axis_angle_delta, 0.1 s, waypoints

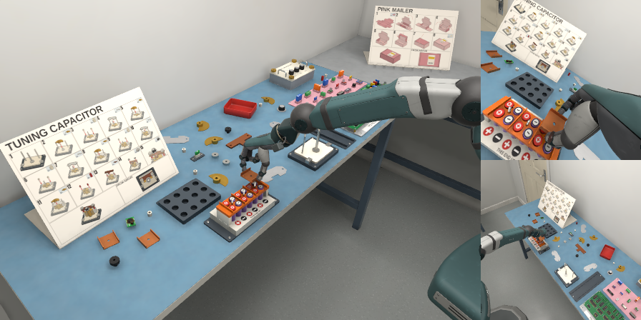R 625 362 117, -6 21 -98, 97 25 0, 26, tips 15 18 125, 15 73 126, 6 44 67. Base. Camera -45 873 797, 65 -46 -60, -56 -83 3

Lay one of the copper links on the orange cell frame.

position: -0.6 -0.1 -0.2; rotation: 0.21 -0.13 -0.97 0.3; gripper: 1.0; thumb: 0.0 1.0 -0.2; index: 0.1 -1.0 -0.2; middle: 0.0 0.0 -0.1
base: -0.1 0.0 0.0
